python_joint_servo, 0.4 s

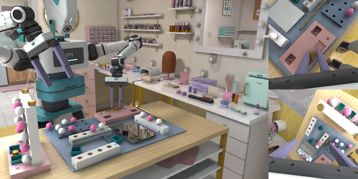R joints 143 60 -121 95 -63 79 -69, 508 -305 307, 36 25 -90, -91 -12 -40, 128. L joints 111 49 -119 129 83 -53 25, 394 119 59, 20 -28 -94, -82 -57 -1, 31. Torso joints 363. Base. Camera 1273 -780 503, -61 74 -27, 77 64 1
right.servo_j([2.503, 1.050, -2.121, 1.657, -1.091, 1.371, -1.200])
right.gripper.move(0.128)
left.servo_j([1.929, 0.851, -2.070, 2.253, 1.454, -0.934, 0.444])
left.gripper.move(0.031)
torso.move(0.363)
base.move(0.000, 0.000, 0.000)

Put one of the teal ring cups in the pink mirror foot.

right.servo_j([2.501, 1.051, -2.121, 1.656, -1.091, 1.369, -1.202])
left.servo_j([1.975, 0.773, -2.042, 2.200, 1.513, -0.950, 0.524])
left.gripper.move(0.051)
